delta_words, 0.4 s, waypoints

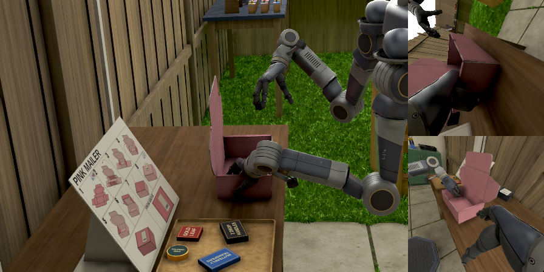R 197 642 1946, 15 90 -40, -86 -9 -50, 96, tips 15 -12 123, 21 106 124, 4 107 125, -13 107 122, -28 104 102. L 41 791 1603, -56 81 19, -22 7 -97, 5, tips 12 -40 123, 21 -60 125, 5 -59 124, -13 -58 121, -28 -58 109. Base. Camera 1595, -2 36 93, 100 7 0

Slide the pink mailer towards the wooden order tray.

R near 1t501500500i500500500m500500500l500500500 L down 1 near 1 tipaway 0 close 5t501483494i499510497m500505498r500501500l500500500 B516554500
